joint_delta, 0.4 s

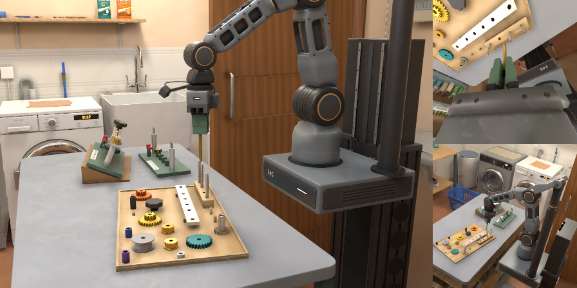R joints 1 4 121 0 55 29, 415 -8 198, 0 0 -100, -51 -86 0, 7. Torso joints 537. Base. Camera 804 1060 439, -36 -90 -24, -93 38 0

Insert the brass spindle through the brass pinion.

R644507442498553357493 B500500500
